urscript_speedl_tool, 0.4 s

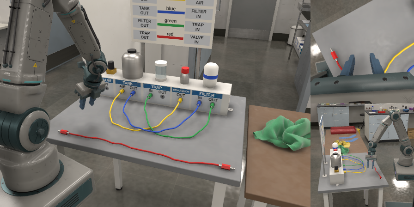R -280 511 971, -32 91 28, 67 0 75, 36. Base. Camera 1450, 0 46 89, 100 -1 0

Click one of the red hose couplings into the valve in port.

speedl(in_tool([-0.018, -0.172, 0.051, 0.28, 0.00, -0.59]), a=5)
rq_move(171)
set_base([0.000, 0.000, 0.000])
